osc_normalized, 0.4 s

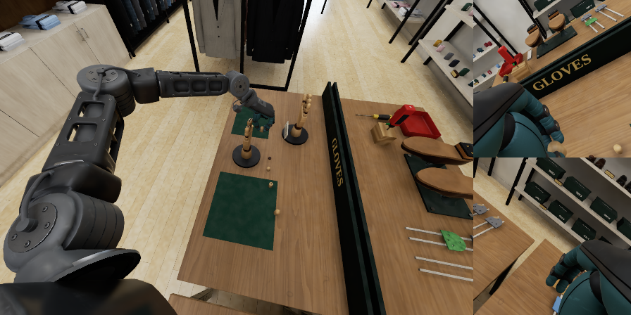R 422 -458 1123, 0 1 -100, 76 -65 0, 56, tips 15 11 124, 24 82 125, 6 82 125, -10 41 66. L 593 400 985, 2 -1 -100, -81 59 -2, 9, tips 15 -34 124, 24 -58 125, 7 -58 125, -10 -42 56. Base. Head 53 56. Camera 203 57 1520, 34 45 -83, 80 -60 0

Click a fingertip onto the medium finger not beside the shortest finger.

[0.000, 0.000, 0.000, 0.000, 0.000, 0.000, -0.16, 0.000, 0.000, 0.000, 0.000, 0.000, 0.000, 0.000, 0.000, 0.000, 0.000, 0.000, 0.000, -0.027, 0.351, 0.288, -0.006, -0.005, -0.192, 1.00, 0.000, 0.000, 0.000, 0.000, 0.000, 0.000, 0.000, 0.000, 0.000, 0.000, 0.000, 0.000, 0.000, 0.000, 0.000, 0.000, 0.000]
